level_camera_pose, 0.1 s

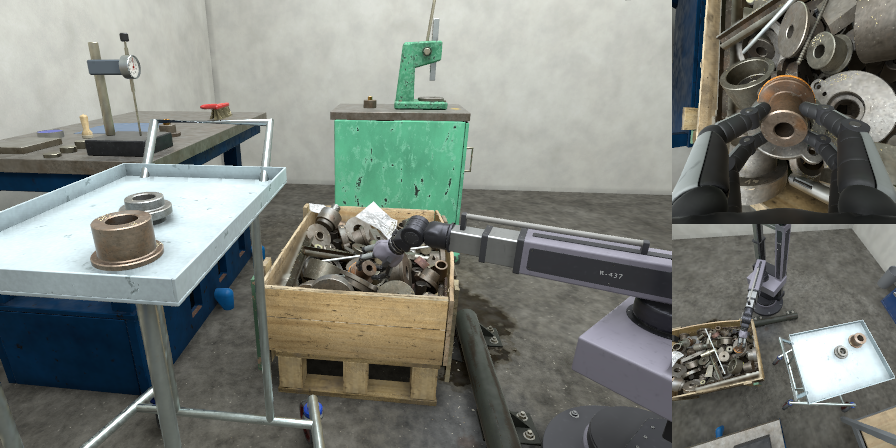R 103 641 1253, -49 72 49, 82 57 -2, 30, tips 20 -22 145, 18 24 146, -18 27 146, -18 -26 146. Camera 868, 0 36 93, 100 1 0
R526660563451572549582557498030t500500500i500500500m500500500r500500500

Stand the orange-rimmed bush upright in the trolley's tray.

R526658563450570551581559499015t499520491i500465483m500463483r500537482
